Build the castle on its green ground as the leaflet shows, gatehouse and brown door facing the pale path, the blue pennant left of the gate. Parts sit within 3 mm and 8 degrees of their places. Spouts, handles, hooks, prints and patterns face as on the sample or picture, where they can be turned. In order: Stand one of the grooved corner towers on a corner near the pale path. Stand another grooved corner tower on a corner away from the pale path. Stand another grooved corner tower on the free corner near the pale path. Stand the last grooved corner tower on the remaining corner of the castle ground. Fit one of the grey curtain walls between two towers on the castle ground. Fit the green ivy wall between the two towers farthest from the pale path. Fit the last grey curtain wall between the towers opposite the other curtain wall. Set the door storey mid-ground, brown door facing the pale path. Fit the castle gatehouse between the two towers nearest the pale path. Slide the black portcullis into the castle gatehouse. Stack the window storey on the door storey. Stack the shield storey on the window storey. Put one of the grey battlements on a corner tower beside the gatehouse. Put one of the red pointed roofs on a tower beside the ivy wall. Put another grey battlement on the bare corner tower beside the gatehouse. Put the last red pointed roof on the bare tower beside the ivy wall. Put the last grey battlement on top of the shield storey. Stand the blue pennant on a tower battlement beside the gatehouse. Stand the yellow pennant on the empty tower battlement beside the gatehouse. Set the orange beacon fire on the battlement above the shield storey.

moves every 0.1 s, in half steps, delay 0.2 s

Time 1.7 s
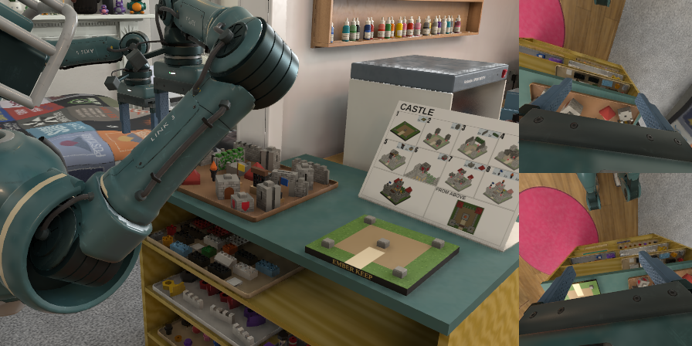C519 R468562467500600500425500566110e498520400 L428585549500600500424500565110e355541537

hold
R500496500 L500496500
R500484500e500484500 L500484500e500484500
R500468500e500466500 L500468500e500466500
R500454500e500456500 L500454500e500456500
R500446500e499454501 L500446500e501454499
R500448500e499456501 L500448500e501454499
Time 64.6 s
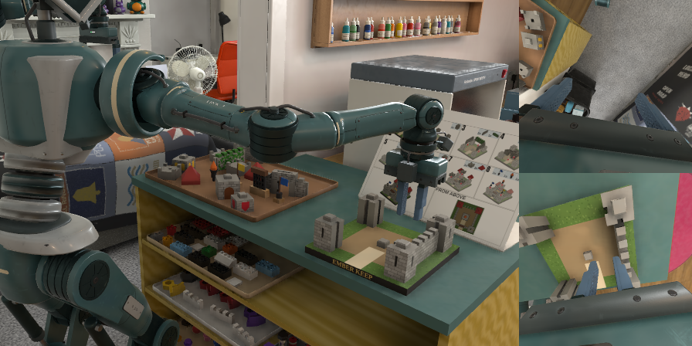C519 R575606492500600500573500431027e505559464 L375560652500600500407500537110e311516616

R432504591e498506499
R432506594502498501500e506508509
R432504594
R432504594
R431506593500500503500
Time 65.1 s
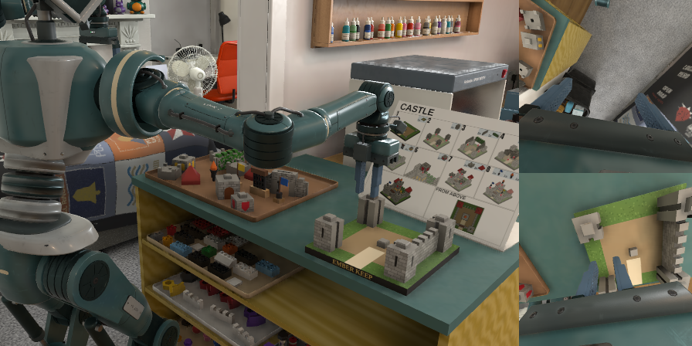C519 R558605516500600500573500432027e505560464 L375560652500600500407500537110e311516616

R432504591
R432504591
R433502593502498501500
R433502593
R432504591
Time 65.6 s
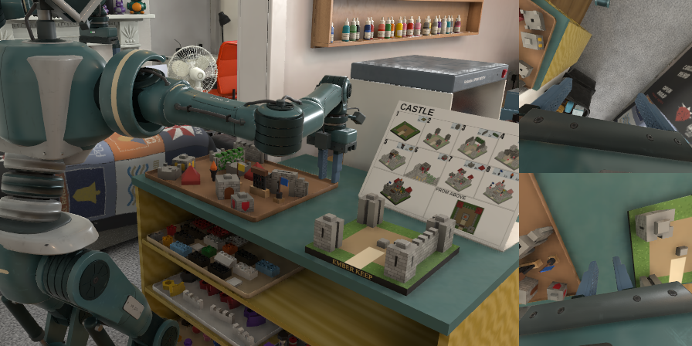C519 R540606540500600500573500432027e511555473 L375560652500600500407500537110e311516616

R432504591
R433504593
R435502591
R433502590499498502500e516466588
R433502590e510466599
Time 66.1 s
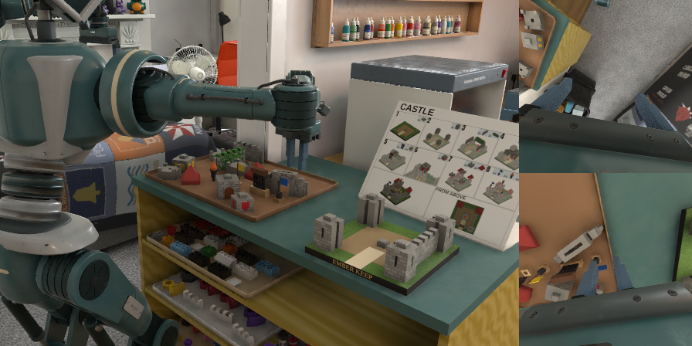C519 R522607565500600500574500432027e518548493 L375560652500600500407500537110e311516616

R433502593e504470601
R435504591e496476601
R435502591e489480601
R432502591e482484600
R433502593e475488600
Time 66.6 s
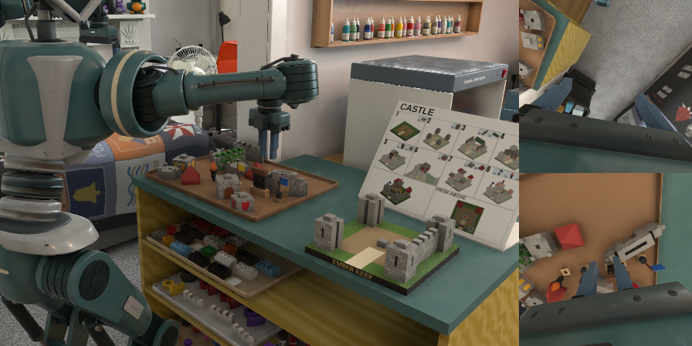C519 R505607589500600499574499433027e519540520 L375560652500600500407500537110e311516616

R433502593e466492601
R435504591500498500500e460494597
R435506586
R439506584
R447514573
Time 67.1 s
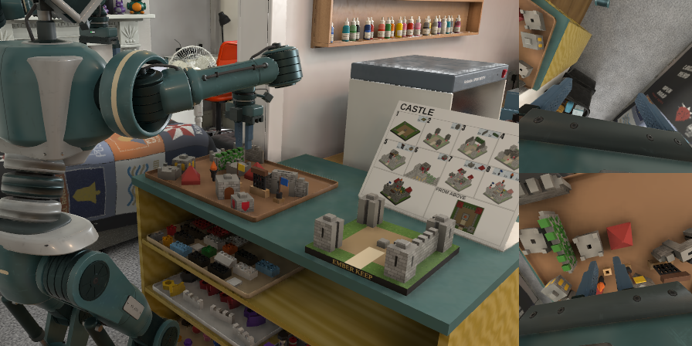C519 R487608614500600499575499434027e509539547 L375560652500600500407500537110e311516616

R461524554
R475528534
R488524516
R496516505
hold
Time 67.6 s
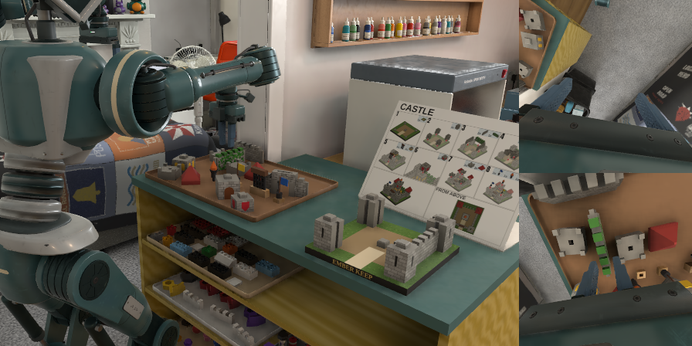C519 R476613629500600499575499434027e500542560 L375560652500600500407500537110e311516616

hold
hold
R504506501
R506514502500502500500
R504526501
R502532501
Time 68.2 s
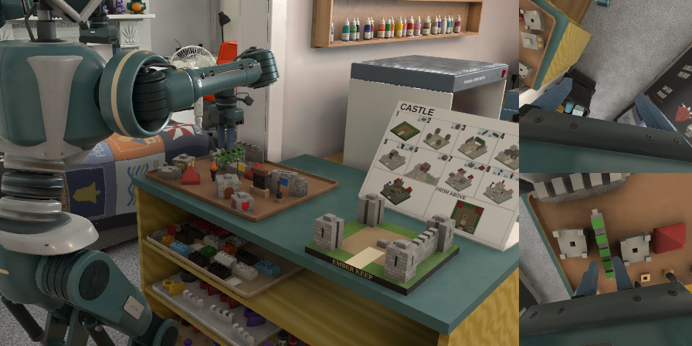C519 R477616629500600499575499434027e500543560 L375560652500600500407500537110e311516616

R500532500
R500526500
R500520500
R500514500
hold
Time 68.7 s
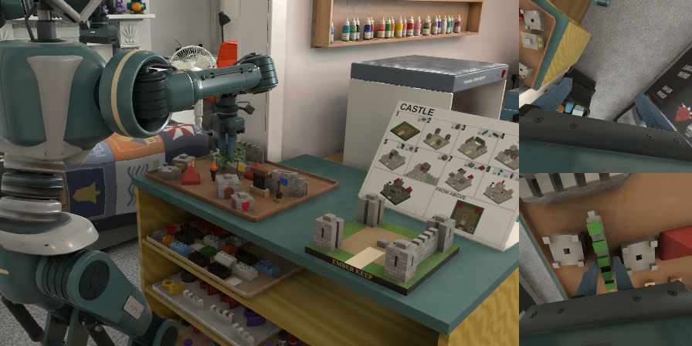C519 R477623629500600499574499433027e499547561 L375560652500600500407500537110e311516616

hold
R500500500500500500483
hold
hold
hold
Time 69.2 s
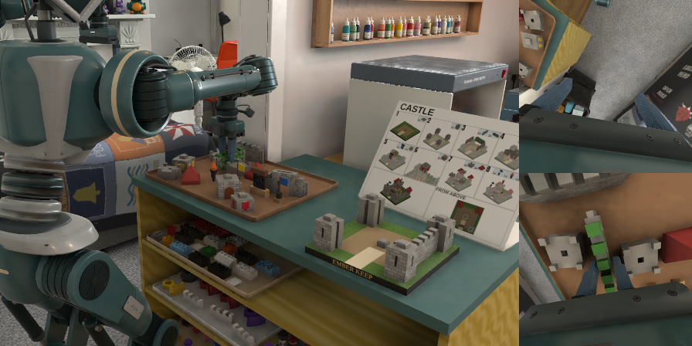C519 R477624629500600499574499433022e499548561 L375560652500600500407500537110e311516616

R500498500
R500490500
R501478498500500500494
R504458495
R508440489500498500500
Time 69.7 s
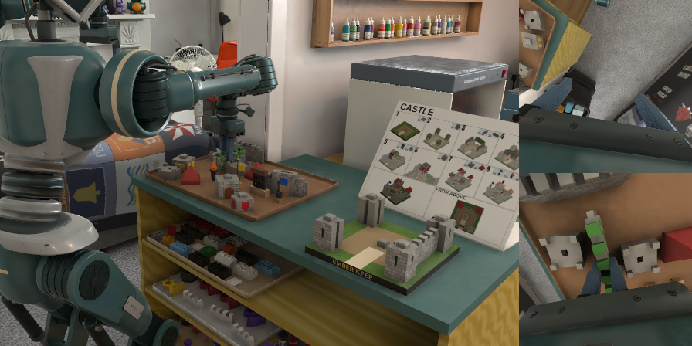C519 R477622629500600499574499433016e500547561 L375560652500600500407500537110e311516616

R524434470500490500500
R542436449500482500500
R559452432500476500500e547470425
R568466423500472500500
R570478420500470500500
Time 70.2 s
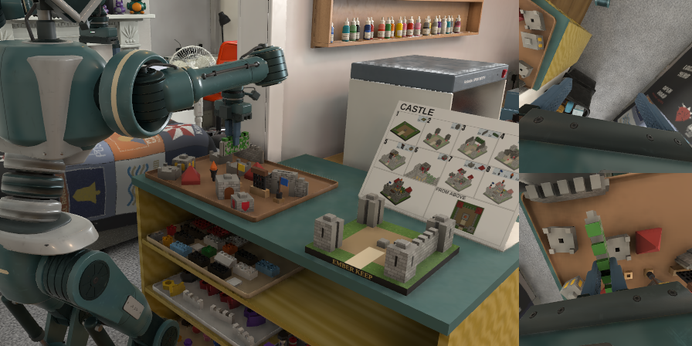C519 R485607619500600500581500442016e508539549 L375560652500600500407500537110e311516616

R572486421500470500500
R574490421500470500500
R574492421500470500500
R572492421501470498500
R573492419500470497500
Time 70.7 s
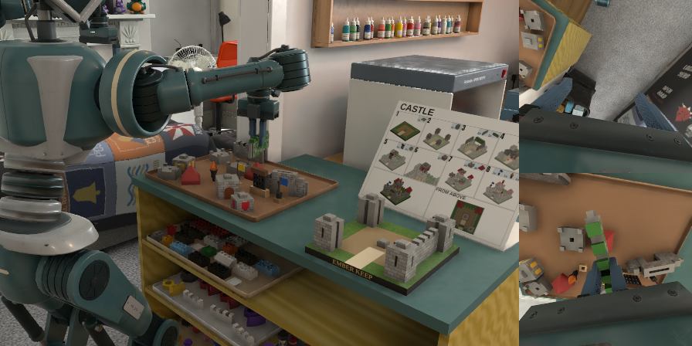C519 R504603598500600500594501467016e518540524 L375560652500600500407500537110e310516616

R576492419498470499500
R574492421500470500500
R573492422500470500500
R574492421498470499500
R574492421498470499500
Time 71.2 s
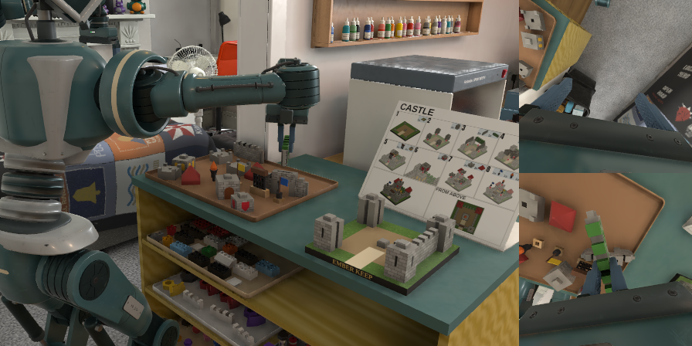C519 R524601576500600501600500494016e519545501 L375560652500600500407500537110e310516616

R574492421500470500500
R574492421501470498500
R574492421500468497500
R573492422498468499500
R574492421498470499500
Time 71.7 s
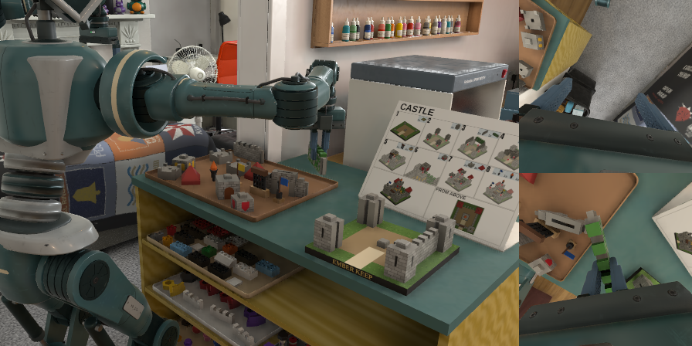C519 R543599555500600501598500521016e516550485 L375560652500600500407500537110e310516616

R573494419500470500500
R573492419500470500500
R574492421498470499500e493510490
R574492421498468499500e495508496
R574494421498468499500e499502502
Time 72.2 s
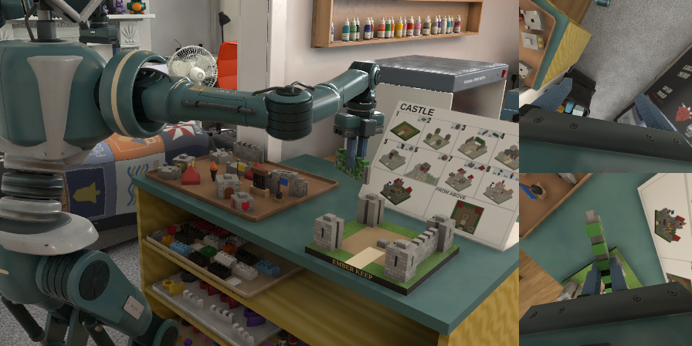C519 R563597533499600500588501547016e514552478 L375560652500600500407500537110e311516616

R573494422498470499500
R570502427498472499500
R561512436500474497500
R548522451500480497500
R533530467498486499500
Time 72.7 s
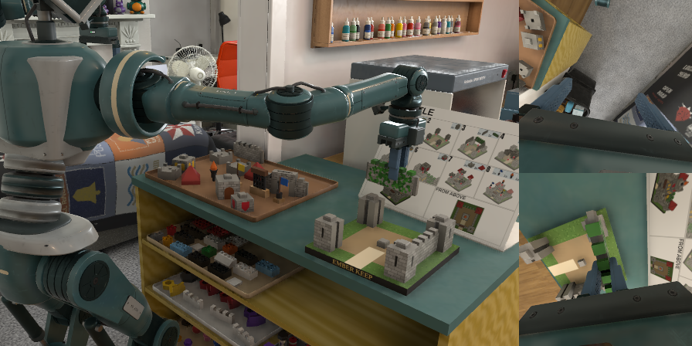C519 R581598513499600500573501569016e515552481 L375560652500600500407500537110e311516616

R519528484
R508522496
hold
R500502500
hold
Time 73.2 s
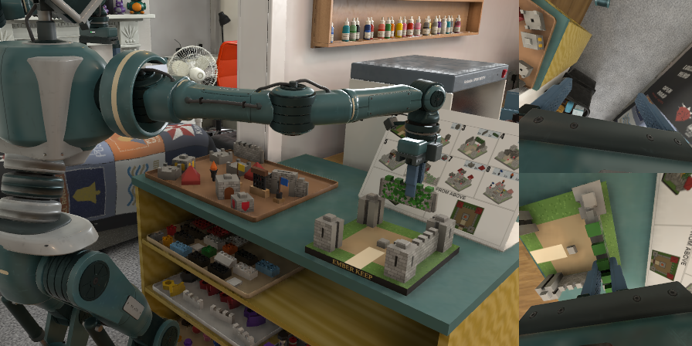C519 R586604508499600499568501573016e516551483 L375560652500600500407500537110e311516616

hold
R498502499
R497504498
R498506496
R498506496501502498500
R498508499
R500510500
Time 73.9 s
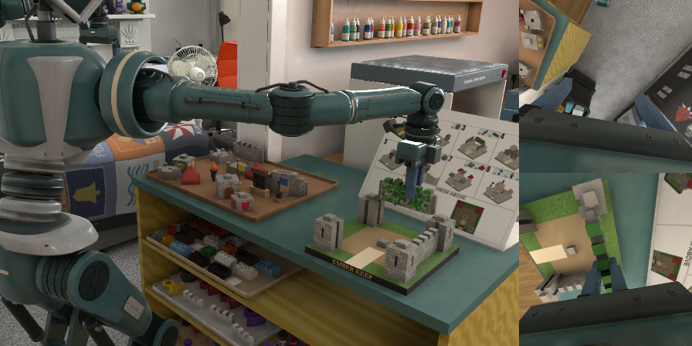C519 R585605508500600499569501573016e515551482 L375560652500600500407500537110e311516616

R500510500
R500510500
R500510500
R500510500
R499510502
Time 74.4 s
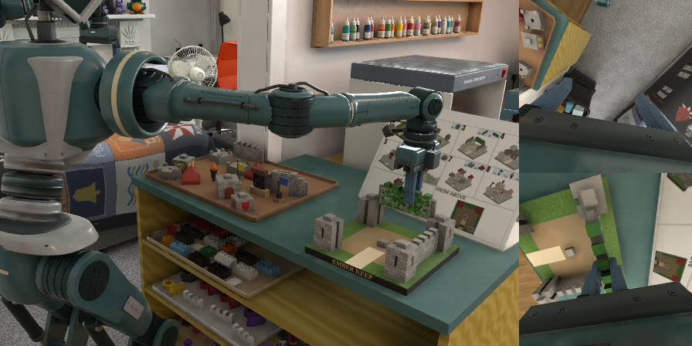C519 R585608507500600500569500572016e515552481 L375560652500600500407500537110e311516616

R499512502
R500512500
R501510498
R500510500
R500510500
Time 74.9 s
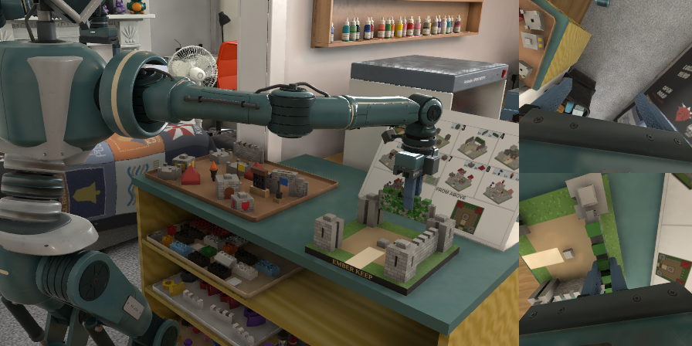C519 R585611507500600500569500572016e515552482 L375560652500600500407500537110e311516616

R500510500
R500510500
R499510502
R499510502
R500510500
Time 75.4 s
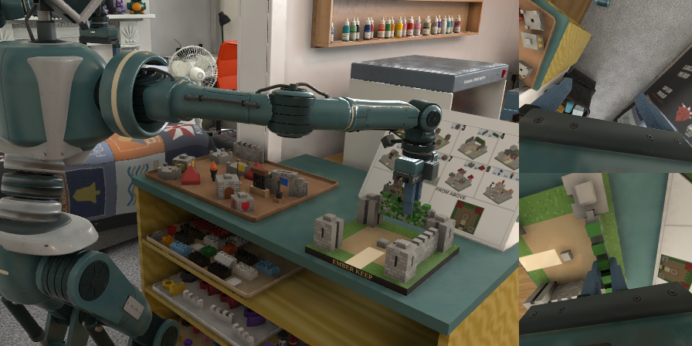C519 R585614507500600500569500572016e515552482 L375560652500600500407500537110e311516616

R500510500
R500510500
R500510500
R500510500
R500512500
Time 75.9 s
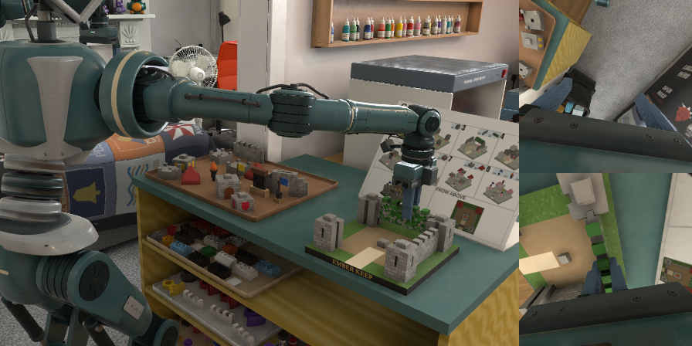C519 R585617508500600500569500572016e515552482 L375560652500600500407500537110e311516616

R500510500
R500510500
R500510500
R500512500
R500510500
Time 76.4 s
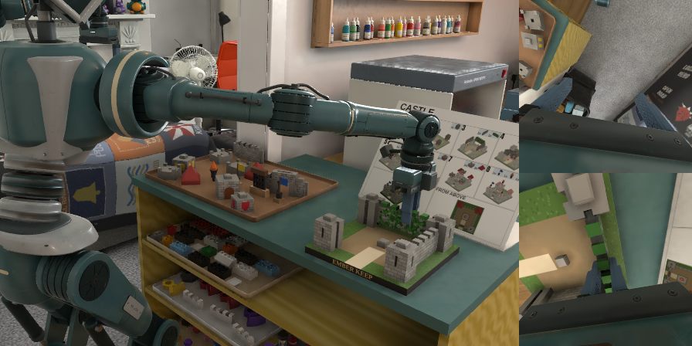C519 R585620508500600500569500572016e516552483 L375560652500600500407500537110e311516616

R500508500
R500506500
hold
R500500500
hold
hold
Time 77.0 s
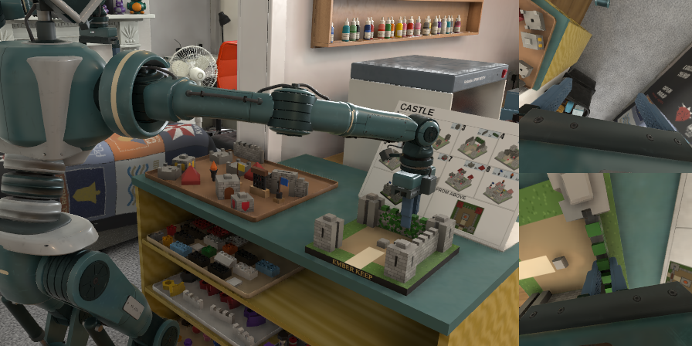C519 R585621508500600500569500572016e516552484 L375560652500600500407500537110e311516616

hold
hold
hold
R500500500500500500510
R500500500500500500508
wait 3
